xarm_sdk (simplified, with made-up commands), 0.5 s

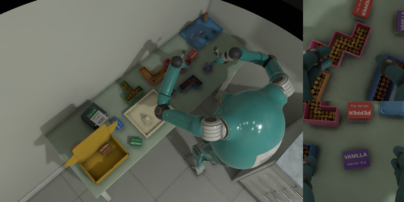R 463 -141 110, 45 17 -88, 35 -94 0, 126, tips 0 -75 146, 12 74 147, -12 74 147. L 540 49 117, 26 -45 -85, -86 -51 0, 74, tips 0 46 146, 12 -45 147, -12 -45 147. Base. Camera -153 787 1714, 32 -25 -91, -52 -85 5
right.set_servo_cartesian([463.5, -141.1, 109.7, -179.8, -28.4, 20.2])
right.set_gripper_position(850)
right.move_thumb(0.0, -74.9, 145.6)
right.move_index(11.5, 73.7, 146.7)
right.move_middle(-11.5, 73.7, 146.7)
left.set_servo_cartesian([539.6, 48.8, 117.0, 179.7, -31.4, -58.9])
left.set_gripper_position(501)
left.move_thumb(0.0, 46.3, 145.6)
left.move_index(11.5, -45.2, 146.8)
left.move_middle(-11.5, -45.1, 146.6)
base.move(0.0, 0.0, 0.0)

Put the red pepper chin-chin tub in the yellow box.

right.set_servo_cartesian([463.4, -141.1, 109.7, -179.7, -28.4, 20.1])
right.move_index(11.5, 73.6, 146.8)
right.move_middle(-11.5, 73.6, 146.8)
left.set_servo_cartesian([585.2, -65.5, 112.2, 180.0, -31.8, -71.2])
left.set_gripper_position(506)
left.move_thumb(0.0, 46.8, 145.6)
left.move_index(11.5, -45.7, 146.5)
left.move_middle(-11.5, -45.6, 146.4)
base.move(-0.2, 0.2, 0.0)
